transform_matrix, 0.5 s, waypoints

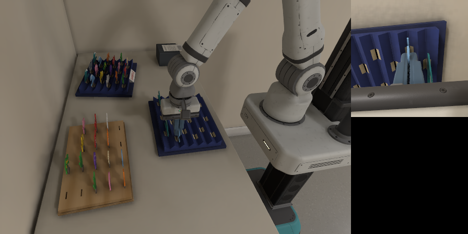R 469 37 68, 0 -1 -100, 100 -2 0, 2. Base. Camera 621 550 590, -20 -73 -65, -97 22 6
matrix: 0.016 1.000 -0.003 0.469 1.000 -0.016 -0.010 0.037 -0.010 -0.002 -1.000 0.068; gripper: 0.002
base: 0.000 0.000 0.000

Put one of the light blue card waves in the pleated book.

matrix: 0.016 1.000 -0.007 0.469 1.000 -0.016 -0.004 0.037 -0.004 -0.007 -1.000 0.067; gripper: 0.015
